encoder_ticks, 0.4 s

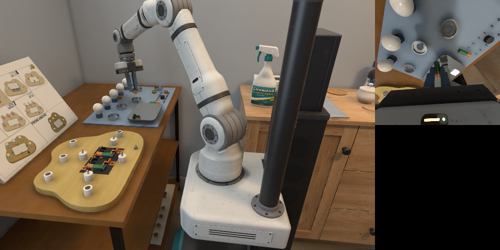R joints 41 30 84 3 81 7, 462 -338 884, -17 21 -96, -76 -65 -1, 13. Torso joints 320. Base. Camera 78 702 1261, 12 -88 -46, -99 -13 0
2516,2390,3009,2078,2972,2131,13,320,0,0,2048

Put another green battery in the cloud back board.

2381,2268,3201,2074,2904,2106,0,320,0,0,2048
